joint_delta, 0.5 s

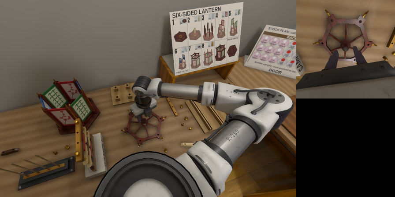R joints 61 92 -104 131 -98 78 37, 595 20 79, 0 0 -100, 55 -83 0, 46. Torso joints 676. Base. Head 0 52. Camera 245 0 680, 62 0 -79, 0 -100 0

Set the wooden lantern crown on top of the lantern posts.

R491477457483460481504500 B500500500 E500499
